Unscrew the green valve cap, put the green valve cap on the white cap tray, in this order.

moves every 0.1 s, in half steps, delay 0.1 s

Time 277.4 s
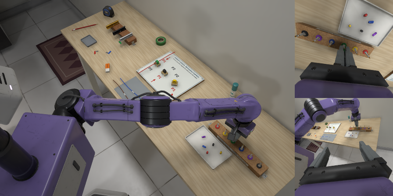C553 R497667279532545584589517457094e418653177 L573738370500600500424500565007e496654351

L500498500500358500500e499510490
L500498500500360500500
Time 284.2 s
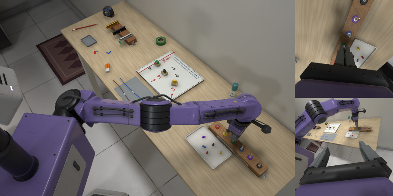C553 R497667279532545584589517457094e418653177 L573738370500600500447500415007e496656349

hold
hold
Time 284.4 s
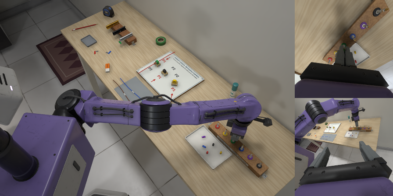C553 R497667279532545584589517457094e418653177 L573738370500600499466500406007e496656349

hold
hold
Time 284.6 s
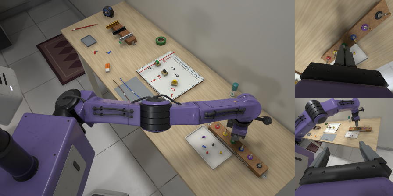C553 R497667279532545584589517457094e418653177 L573738370500600500468500405007e496656349

hold
L499498502500546500510e501506496
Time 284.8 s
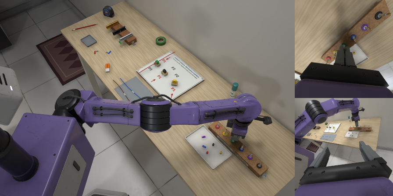C553 R497667279532545584589517457094e418653177 L573738370500600500468500405007e496656349

L499500502502592501500
L500500500503628499500
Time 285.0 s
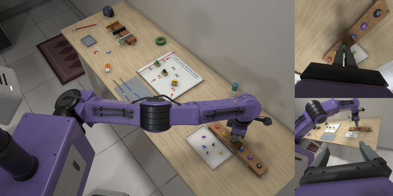C553 R497667279532545584589517457094e418653177 L573738371500600500449500414017e496656349

L499502497501638498500
L501500498500642500500
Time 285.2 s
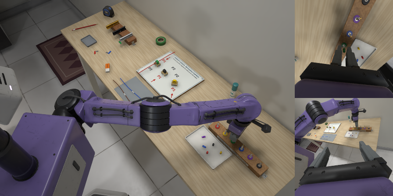C553 R497667280532545584589517457094e418653177 L573738370500600500420500440017e496656349

L500500500500642500500e501496506
L500500500500642500500
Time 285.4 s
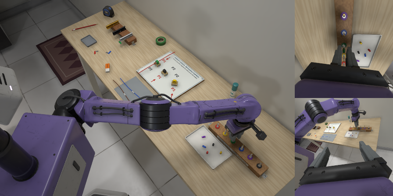C553 R497667279532545584589517457094e418654177 L573738370500600500403500478017e496655350

L499500502500642500500
L499498502500642500500
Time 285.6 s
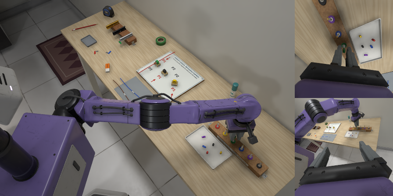C553 R497667279532545584589517457094e418654177 L573738370500600500402500519017e496655350

L500498500500644500500e501496506
L500500500500642500500
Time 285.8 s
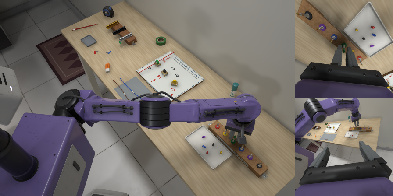C553 R497667279532545584589517457094e418654177 L573738370500600500418500557017e496654351

L500500500502644501500
L500500500502642501500
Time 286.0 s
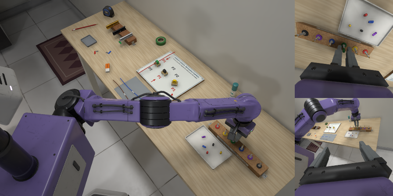C553 R497667279532545584589517457094e418654177 L573738370500600500447500585017e496654351

L500500500500642500500
L500500500500642500500e500494507
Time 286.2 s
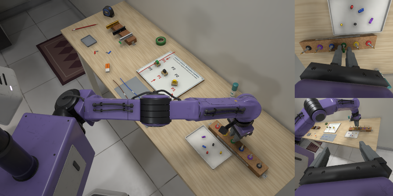C553 R497667279532545584589517457094e418654177 L573738370500600500486500599017e496653352

L498500499500642500500
L498500499500644500500
